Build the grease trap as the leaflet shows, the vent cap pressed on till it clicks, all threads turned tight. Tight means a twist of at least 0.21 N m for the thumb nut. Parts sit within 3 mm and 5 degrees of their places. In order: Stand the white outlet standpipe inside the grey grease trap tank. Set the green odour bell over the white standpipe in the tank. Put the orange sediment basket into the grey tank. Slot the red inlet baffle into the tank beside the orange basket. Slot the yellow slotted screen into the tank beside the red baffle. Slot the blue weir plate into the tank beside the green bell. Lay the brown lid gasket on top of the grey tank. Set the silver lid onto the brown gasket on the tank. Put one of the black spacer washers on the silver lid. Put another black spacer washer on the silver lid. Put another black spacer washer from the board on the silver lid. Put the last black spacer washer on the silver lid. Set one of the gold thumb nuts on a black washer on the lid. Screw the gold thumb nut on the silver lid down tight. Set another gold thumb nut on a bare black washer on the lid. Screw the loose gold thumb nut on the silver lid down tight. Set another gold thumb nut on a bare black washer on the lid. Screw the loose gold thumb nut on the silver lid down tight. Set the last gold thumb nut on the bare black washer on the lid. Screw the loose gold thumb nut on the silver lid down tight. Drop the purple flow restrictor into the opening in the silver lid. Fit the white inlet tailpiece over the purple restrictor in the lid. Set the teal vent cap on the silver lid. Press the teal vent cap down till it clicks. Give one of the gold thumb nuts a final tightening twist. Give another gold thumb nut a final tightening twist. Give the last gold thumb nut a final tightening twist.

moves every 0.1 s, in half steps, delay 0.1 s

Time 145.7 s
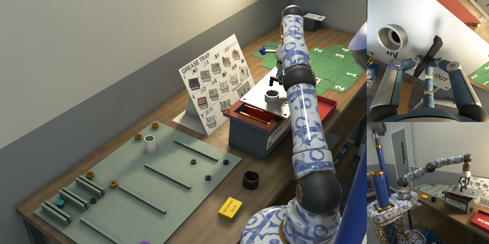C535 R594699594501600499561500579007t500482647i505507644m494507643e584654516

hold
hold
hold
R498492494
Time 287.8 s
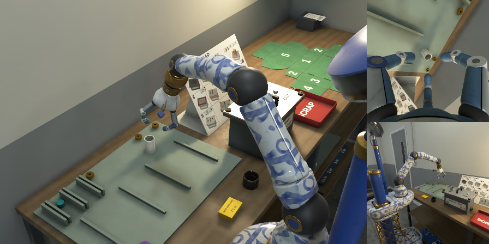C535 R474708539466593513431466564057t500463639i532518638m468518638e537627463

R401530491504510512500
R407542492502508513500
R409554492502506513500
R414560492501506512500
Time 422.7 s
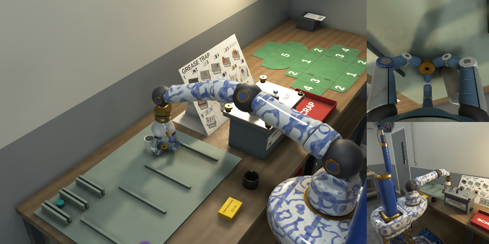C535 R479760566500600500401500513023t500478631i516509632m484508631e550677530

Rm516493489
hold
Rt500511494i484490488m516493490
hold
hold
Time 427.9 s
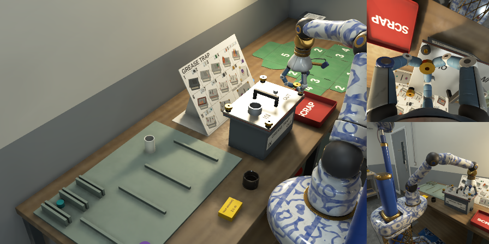C535 R610713602501600500426500433023t500478631i517509632m484509631e635632527

R510504498499500498500
R510504498
R508504497
R508504497
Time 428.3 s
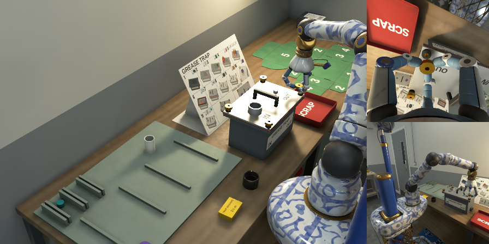C535 R612714602501600499426500433023t500478631i517509632m484509631e635632527

R509504499
R509504499
R509504499
R506506498
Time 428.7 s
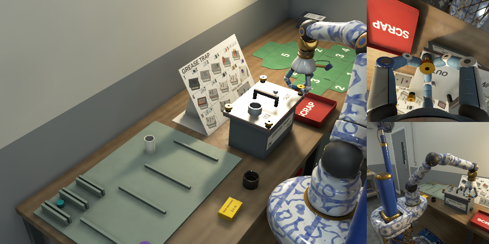C535 R614715601501600499426500433023t500478631i517509632m484509631e636632526

R503508500
R500510500
R500510500
R500510500
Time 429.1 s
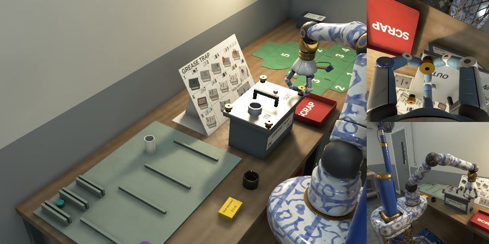C535 R615717601501600499426500433023t500478631i517509632m484509631e637633527

R502508499
R500500500
R500498500t500506497m510496495
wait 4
R502500499500514500500
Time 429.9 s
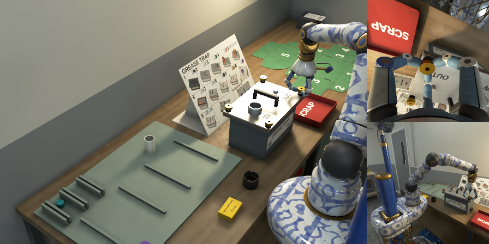C535 R615717601501600499426500433023t500478631i517509631m484509631e637633527

R502502499500532500500
R500502500500560500500
R500502500500588500500
R502502499500604500500
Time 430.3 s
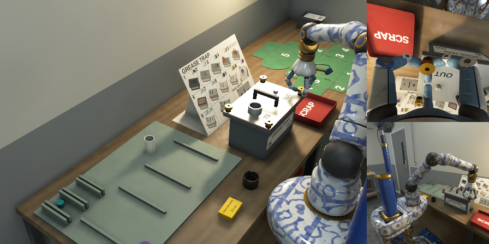C535 R615717601501600499412500452023t500478631i517508631m484509631e635632527

R502502499502606499500
R500502497500606497500
R500502497500606500500e480494499
R500502497500606500500
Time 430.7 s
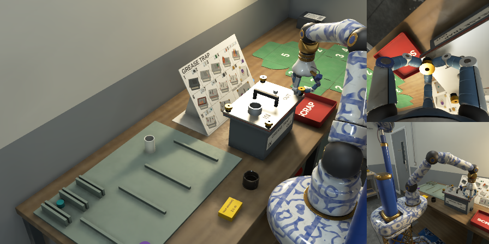C535 R615718601501600499404502527023t500478631i517508631m484510631e629629526

R500500497502608499500
R500500497502606499500
R499502496500606500500
R498502497500606500500m509493494e483496500
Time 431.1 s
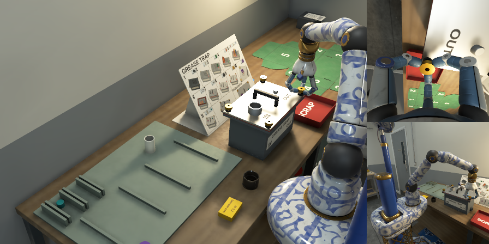C535 R615718601501600499451501587023t500478631i517508631m484510631e624628526

R498500497500606500500
R499500496502606499500i489496494
R498502497502606499500
R498502497500608500500
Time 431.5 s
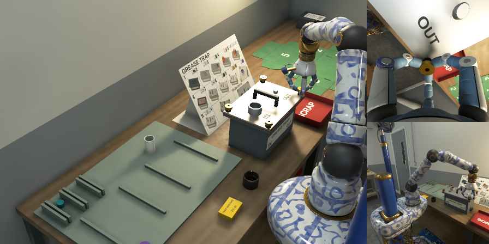C535 R615718601501600499527501596023t500479630i517507631m484511631e620627525

R498500497500608500500t500505498m509491494
R498500497502606499500i488496494
R498502497502606499500e482498498
R496502498502606499500
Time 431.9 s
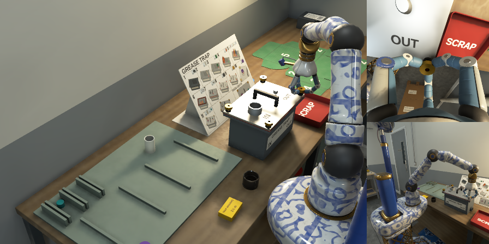C535 R615718601501600499587500548023t500479631i517508631m484511631e615627526

R496502498500606500500
R496502498502606499500
R496502498502606499500
R496502498502606499500
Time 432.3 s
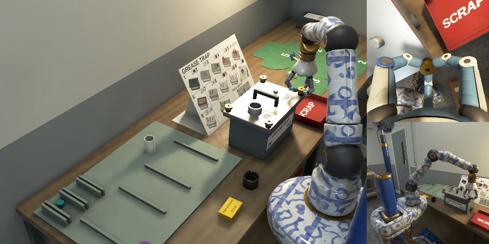C535 R615718601501600499596499472023t500479631i517508631m484510631e610627526

R494502499500606500500e484500501
R494502499500604500500
R494502499502598499500i488497493m509491494
R494502499500564497500
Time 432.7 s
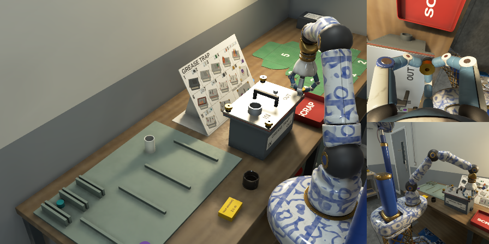C535 R615718601500600499549499413023t500479631i517508631m484510631e607627526

hold
R496502501500504500500
hold
R498500501
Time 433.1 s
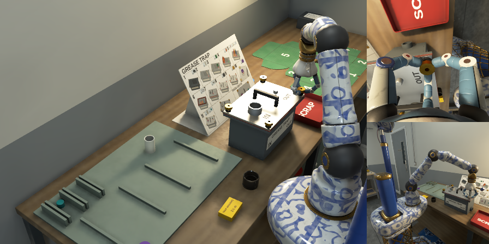C535 R615718601501600499522499402023t500479631i516508631m484510631e604627526

hold
hold
hold
R500500500i488498494m509491494
hold
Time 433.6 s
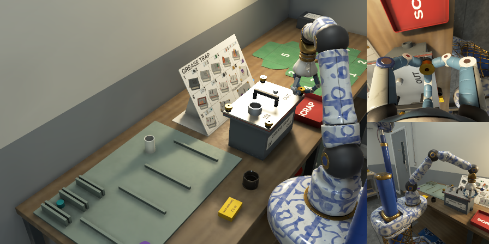C535 R615718601501600499522499402023t500479631i516508631m484510631e605627526

hold
hold
R498500501i490497494
R496502501t500503498i495499497m505496497
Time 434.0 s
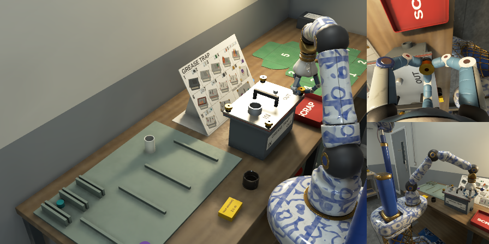C535 R616718601501600499522499402023t500479631i515509631m483509632e605627526

R494502502500496500500t500499500i499500500m501500500
R496502501500488500500i501500500m499500500
R496502501500474500500t500498500i501501500m498500500
R497502500500442500500t500498500m498500500
R498502501500412500500t500497500i501501500m497502500
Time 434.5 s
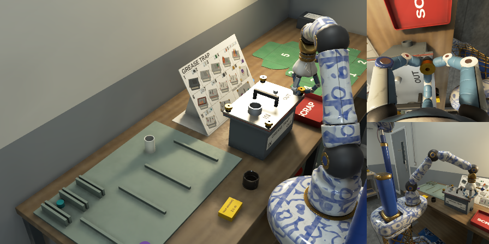C535 R615718601501600499532499405027t500477631i518510632m482510632e605627526

R500500500498400501500t500497501i505502500m496503501
R500500500498396501500i506502500
R500500500500396500500i505502500
R500498500500396500500i502501500e526500499
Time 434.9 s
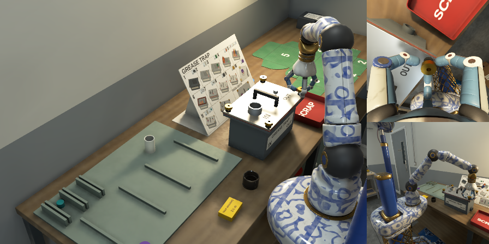C535 R615718601501600499586499449035t500474632i522513632m478512633e608626526

R500498500498396501500i500500501m499501500
R503500500498396501500
R500500500500396500500
R500500500500396500500i499500500
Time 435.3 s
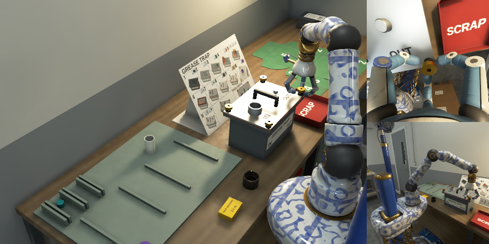C535 R615718601501600499597499525038t500473632i524514633m477513633e613626526

R500500500498396501500
R500500500498396501500
R500500500498398501500e527502500
R500500500498396501500
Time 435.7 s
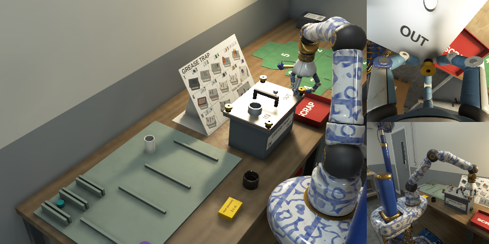C535 R615718601501600499551500586038t500473632i523514633m477513633e617627525

R503500500498394501500
R500500500498396501500
R499500498498396501500
R500500500498394501500
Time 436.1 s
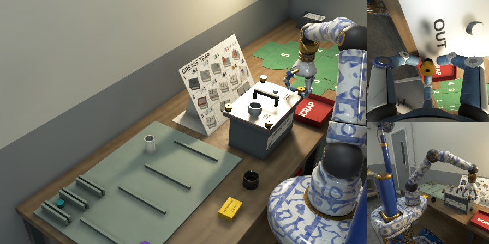C535 R615718601501600499476502597038t500473632i523514633m477513633e622627526

R500500500500396500500e527508500
R500500500500398500500
R502500499498396501500
R500500500498396501500
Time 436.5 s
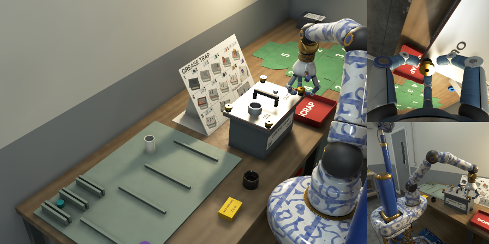C535 R615718601501600499414502551038t500473632i523514633m477513633e628629526

R500500500498396501500
R499500498498398501500
R500498500500396500500e528512502
R500498500500394500500
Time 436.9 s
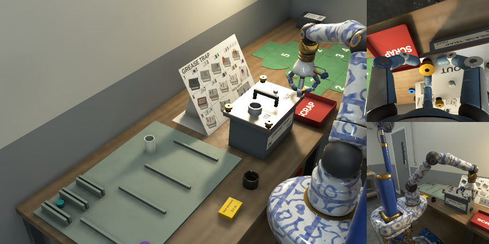C535 R615718601501600498403501476038t500473632i523514633m477513633e632631526

R500500500498396501500
R500500500498398501500
R500500500498396501500
R502500499498402501500
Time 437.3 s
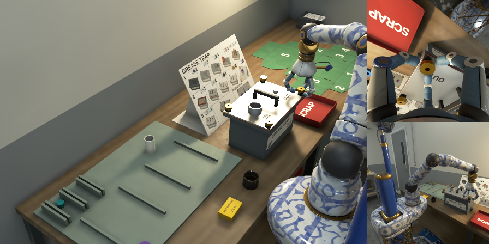C535 R615718601501600499448500415038t500473632i523514633m477513633e638634527

R500500500500438500500
hold
hold
hold
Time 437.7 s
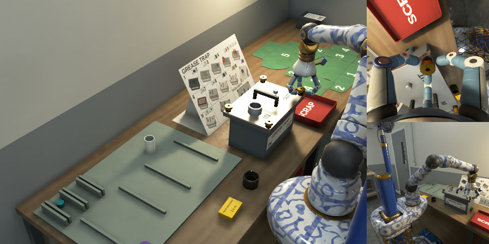C535 R615718601502600499493499400038t500473632i523514633m477513633e641636528

Rt500503501i497498500m503499500
R500496500498502501500t500508501i493495500m507496500
R500496500500506500500t500509500i492495500m508495500
R500500500500512500500t500503498i495497497m505497497
R499500498500524500500t500506495i490494492m510494493e502500499
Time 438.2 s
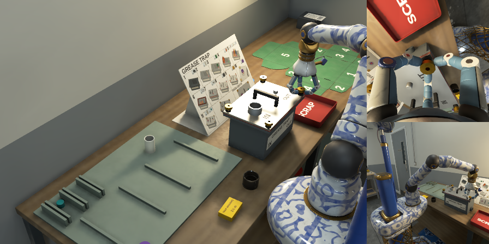C535 R615717601501600499491499400026t500479633i518511633m482511633e641636528

R500500500500538500500t500510492i485492487m514492488
R500498500502568499500t500508495i488494492m510494493
R500496500502596499500i489494493
R500496500502610499500m509493494
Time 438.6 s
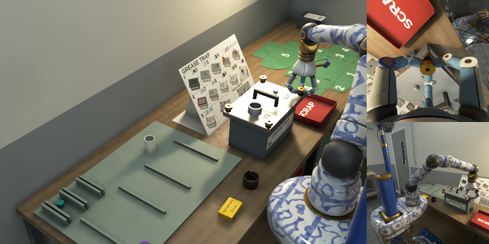C535 R615718601501600499461499408022t500480631i517510631m484510631e639635527

R500496500502610499500t500509494i487493491m511492492
R500498500502612499500t500511493i485492489m513491490
R499496498502610499500i485491489m514490489e479488498
R499496498500610500500
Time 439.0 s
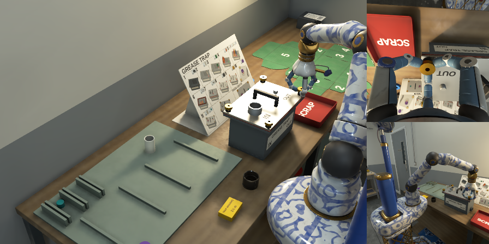C535 R615718601501600499406501467022t500480631i517510631m484510631e633631526

R500496500500610500500
R499496498502610499500
R499496498502610499500
R499496498502610499500
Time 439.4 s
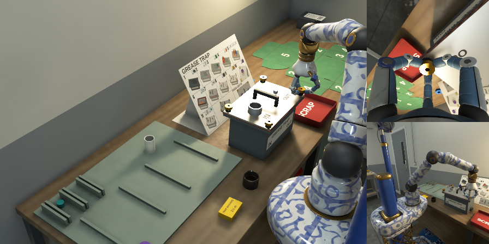C535 R615718601501600499412502547022t500480631i516509631m484509631e628629526

R499496498502612499500
R499496498502612499500e482496498
R498496497500610500500
R498496497500610500500
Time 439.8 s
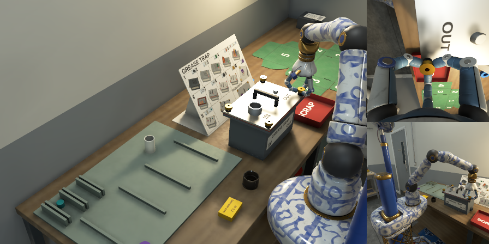C535 R615718601501600499475501597022t500480631i516509631m484509631e623628526

R498496497502610499500
R498496497502608499500
R498496497502612499500
R496496498502612499500
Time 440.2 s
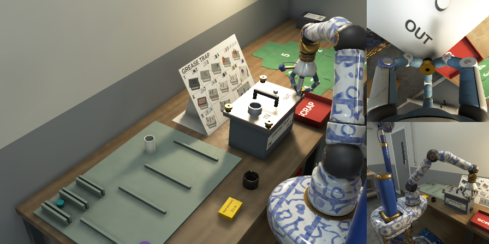C535 R615718601501600499554501584022t500480631i516510631m484510631e618627526

R496496498502612499500
R496496498500610500500e483498500
R496496498500610500500t500511493i487490490m514489489
R494498499500610497500
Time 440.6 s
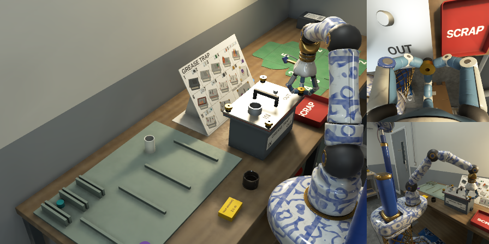C535 R615718601501600499599500516022t500480631i516510631m484510631e613626526

R494496499500610497500
R496496501502610499500
R496498501502610499500
R496498501502610499500e481502501
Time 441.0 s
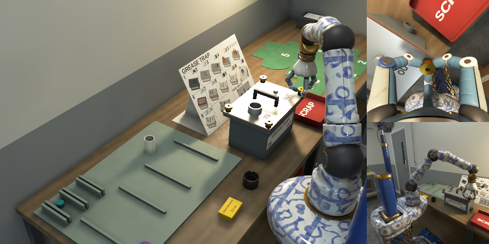C535 R615718601501600499579499438022t500480631i517509631m484510631e608626526

R496498501499602498500
R497496502499564498500
hold
hold
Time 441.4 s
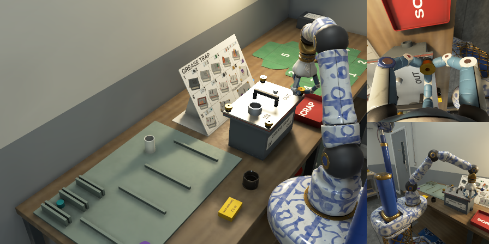C535 R615718601501600498522498402022t500480631i517509631m485510631e604627526

R498498501500500500500i485490489m512489489
hold
R500500500
hold
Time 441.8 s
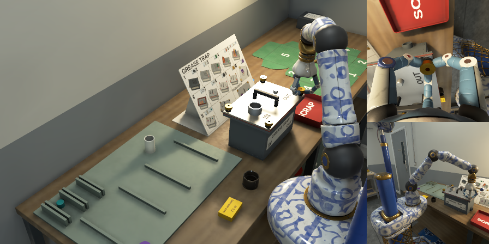C535 R615718601501600499520499402022t500480631i517509631m484510631e604627526

hold
hold
R500500500500500500500
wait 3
Ri487490489m512490490
R498498501500498500500t500505497i493495496m506495496
R497496502500496500500t500499500i499500500m501500500
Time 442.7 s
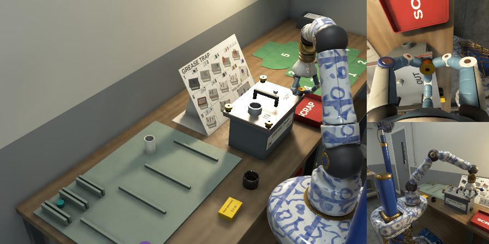C535 R615718601501600499520499402022t500480631i517509631m484509631e604627526

R497496502500488500500i501500500m499500500
R498498501500474500500t500499500i501500500m499500500
R498498501498440501500t500498499i501500499m499500499
R498500501498406501500t500497500i502500499m498501499
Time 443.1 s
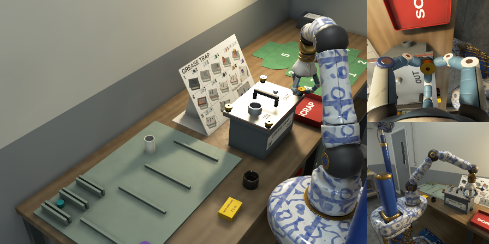C535 R615718601501600499530499404026t500478632i519511632m483510632e604627526

R500500500500392500500t500495500i504501499m495503500
R499500498500390500500t500496501i504502500m495503501
R500498500498390501500t500498501i503502501
R501500502498390501500m498501501e527500500
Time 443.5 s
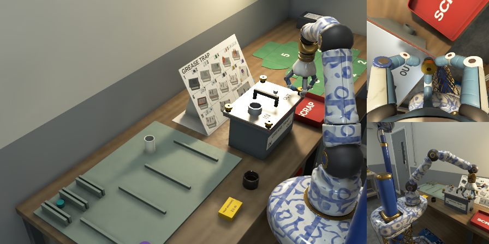C535 R615718601501600499587498451035t500474631i522513632m479512631e608626525

R500500500498390501500
R502498499498388501500
R500500500498390501500
R500500500498390501500
